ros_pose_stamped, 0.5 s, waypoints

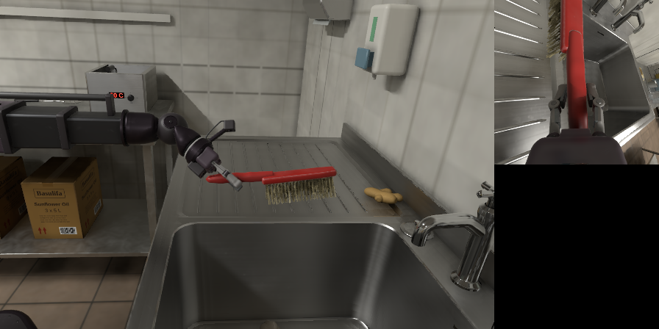R 566 -633 84, 20 -85 -48, -63 -49 60, 29. Camera 70 -1071 420, 71 58 -40, 65 -76 4
pose: {position: {x: 0.5664, y: -0.6332, z: 0.0844}, orientation: {x: 0.826, y: -0.246, z: 0.252, w: 0.441}}
gripper: {position: 0.0286}

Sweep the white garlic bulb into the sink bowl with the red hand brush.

pose: {position: {x: 0.6912, y: -0.6287, z: 0.0876}, orientation: {x: 0.816, y: -0.261, z: 0.254, w: 0.449}}
gripper: {position: 0.0000}
